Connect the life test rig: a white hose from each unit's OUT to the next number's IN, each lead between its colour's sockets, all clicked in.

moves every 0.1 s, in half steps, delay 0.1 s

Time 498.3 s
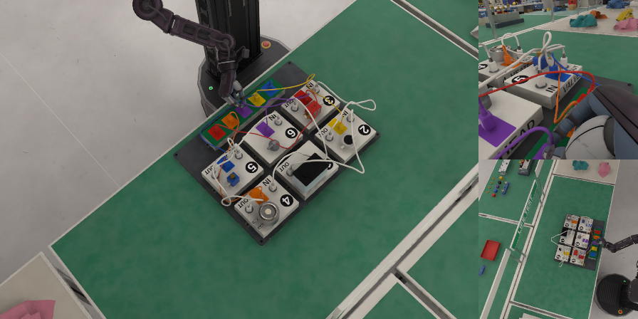C564 R483852475556573461443500418000t512533603i514546604m506537558r492534552l482533547e414796532

R501500502t502516494i502485494m500500497r500500498l500500498
R501502504t502508498i501493498r500500498
R502506506t501507498i500494498m500500498r500500498l500501498
R502508503t500506498i498494498m500500498r500501498
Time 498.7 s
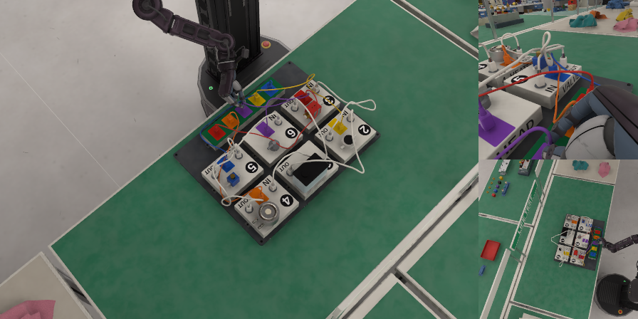C564 R483852476556573460442500418000t513533604i515547605m506537555r492533550l482533545e414796533

R501512502t500506498i499495498m500501499
R501514502
R502518503m500500501r499501500
R502520503t501508498i501492498
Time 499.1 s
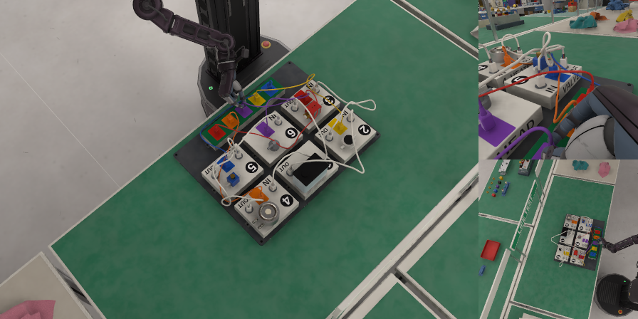C564 R484852475556572460443499418000t513532604i514547605m506538554r492534548l482534544e414797533

R501522504t501512496i502488496
Rt501516494i502485494m500500499r500501499
Rt500513495i501488495l500501499
Rt500510497i501491497m500501498
R501522504t500507498i501494498
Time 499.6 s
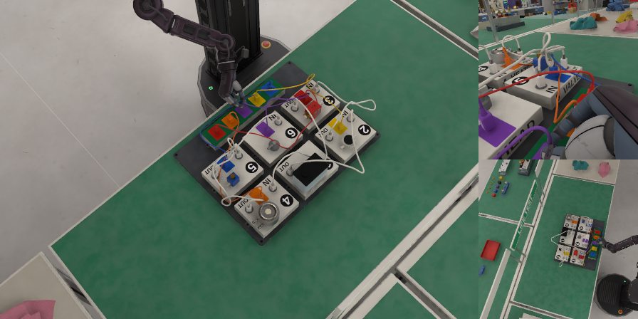C564 R483852475556572459443498418000t513532604i514546605m506537554r491535548l482534544e414797533

R502516503t500505498i500496498m499500500
R504508502t499495500i499505500m500499504r500500502l500500502
R503504501t499485500i498515500m500500506r500499503l500499503
Rt499481501i498518501m500499507r500498507l500498504
